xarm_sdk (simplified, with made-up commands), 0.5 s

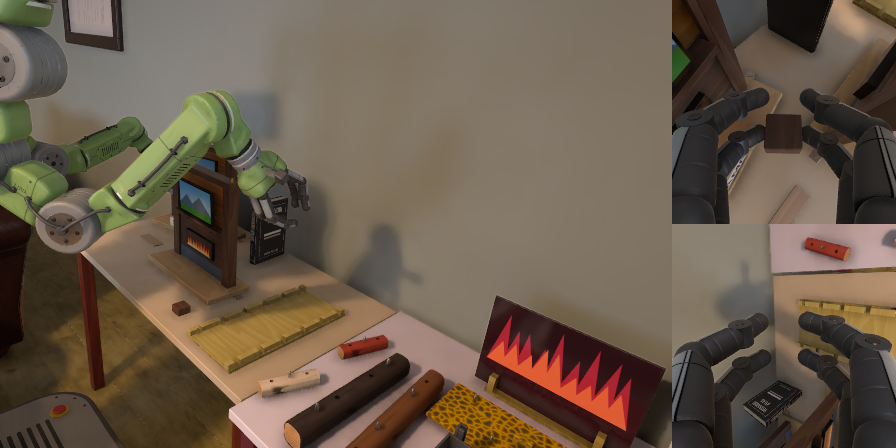R 469 -439 337, 66 -14 -73, -74 -1 -67, 24, tips 18 -20 146, 18 20 147, -18 20 147, -18 -20 147. L 598 209 182, 44 -59 -68, -78 -62 4, 24, tips 19 20 147, 18 -20 147, -18 -23 147, -18 22 147. Base. Camera -99 -1047 627, 71 61 -35, 68 -72 11
right.set_servo_cartesian([468.7, -438.9, 337.0, -137.7, -6.7, -95.0])
right.set_gripper_position(163)
right.move_thumb(18.5, -20.0, 146.5)
right.move_index(18.4, 20.1, 146.7)
right.move_middle(-18.4, 20.2, 146.6)
right.move_ring(-18.4, -20.1, 146.9)
left.set_servo_cartesian([598.4, 209.4, 182.5, 176.9, -47.4, -49.2])
left.set_gripper_position(165)
left.move_thumb(18.7, 20.2, 147.0)
left.move_index(18.4, -20.2, 146.6)
left.move_middle(-18.4, -22.6, 146.9)
left.move_ring(-18.4, 22.4, 146.8)
base.move(0.0, 0.0, 0.0)

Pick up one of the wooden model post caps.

right.set_servo_cartesian([468.9, -438.6, 337.0, -137.7, -6.7, -94.9])
right.move_thumb(18.5, -20.1, 146.4)
right.move_index(18.4, 20.0, 146.7)
right.move_middle(-18.4, 19.8, 146.5)
right.move_ring(-18.4, -20.3, 146.9)
left.set_servo_cartesian([616.8, 207.9, 296.7, 176.7, -42.4, -33.4])
left.set_gripper_position(167)
left.move_thumb(18.7, 20.4, 147.0)
left.move_index(18.4, -20.5, 147.0)
left.move_middle(-18.4, -6.6, 141.9)
left.move_ring(-18.4, 7.4, 141.8)
base.move(0.0, -0.2, 0.0)
